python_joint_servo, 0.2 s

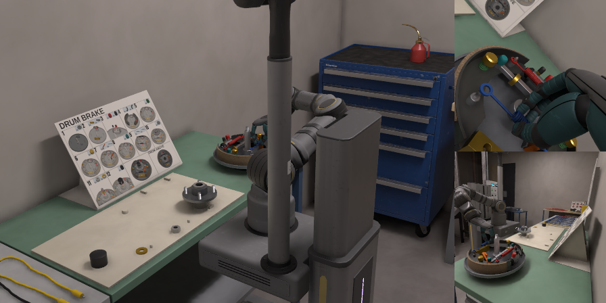R joints 112 67 77 83 -29 50 -55, 362 -408 953, 12 4 -99, 99 9 12, 7, tips 13 29 104, 20 50 105, 5 49 105. Torso joints 548. Base. Camera -655 1144 1689, 55 -74 -38, -81 -59 -3
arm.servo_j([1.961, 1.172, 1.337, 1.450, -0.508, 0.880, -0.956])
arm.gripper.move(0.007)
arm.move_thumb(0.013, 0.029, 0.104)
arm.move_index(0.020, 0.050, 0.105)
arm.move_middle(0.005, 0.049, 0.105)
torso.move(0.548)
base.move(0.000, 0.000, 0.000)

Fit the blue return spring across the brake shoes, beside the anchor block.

arm.servo_j([1.949, 1.187, 1.328, 1.435, -0.505, 0.894, -0.961])
arm.gripper.move(0.000)
arm.move_thumb(0.013, 0.042, 0.100)
arm.move_index(0.019, 0.044, 0.103)
arm.move_middle(0.004, 0.042, 0.102)
